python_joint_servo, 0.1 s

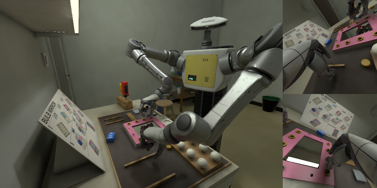R joints 102 34 -112 123 -136 88 -30, 543 -101 62, 29 2 -96, 87 -43 25, 2, tips 18 38 122, 19 65 124, 7 47 80, -11 44 71. L joints 95 46 -134 83 41 31 50, 714 120 49, 7 -25 -97, -27 93 -26, 27, tips 14 -21 134, 16 -81 135, 7 -47 80, -11 -43 71. Torso joints 685. Base. Camera 1000 444 426, -59 -75 -29, -77 63 -5
right.servo_j([1.789, 0.597, -1.954, 2.149, -2.373, 1.542, -0.522])
right.gripper.move(0.002)
right.move_thumb(0.018, 0.038, 0.122)
right.move_index(0.019, 0.065, 0.124)
right.move_middle(0.007, 0.047, 0.080)
right.move_ring(-0.011, 0.044, 0.071)
left.servo_j([1.654, 0.811, -2.340, 1.445, 0.721, 0.543, 0.874])
left.gripper.move(0.027)
left.move_thumb(0.014, -0.021, 0.134)
left.move_index(0.016, -0.081, 0.135)
left.move_middle(0.007, -0.047, 0.080)
left.move_ring(-0.011, -0.043, 0.071)
torso.move(0.685)
base.move(0.000, 0.000, 0.000)

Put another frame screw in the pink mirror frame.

right.servo_j([1.789, 0.738, -2.013, 2.186, -2.432, 1.448, -0.564])
right.move_thumb(0.018, 0.037, 0.122)
right.move_index(0.018, 0.064, 0.123)
right.move_middle(0.006, 0.047, 0.080)
left.move_thumb(0.013, -0.021, 0.134)
left.move_index(0.016, -0.082, 0.135)
left.move_middle(0.006, -0.047, 0.080)
left.move_ring(-0.011, -0.043, 0.072)
